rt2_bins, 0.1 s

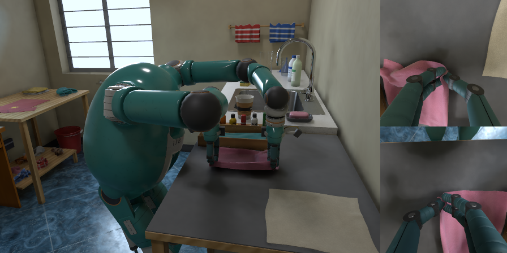R 291 -72 42, -1 8 -100, -5 100 8, 0, tips 0 -6 145, 12 4 147, -12 5 147. L 499 -56 46, 1 8 -100, 5 -100 -8, 0, tips 0 7 146, 12 -4 147, -12 -5 147. Base. Camera 516 -1000 524, -29 89 -35, 95 30 -4

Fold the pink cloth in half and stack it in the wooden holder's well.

0 128 123 126 129 128 128 255 128 128 128 128 128 128 128 128 128 128 123 126 129 128 128 255 128 128 128 128 128 128 128 128 128 128 128 128
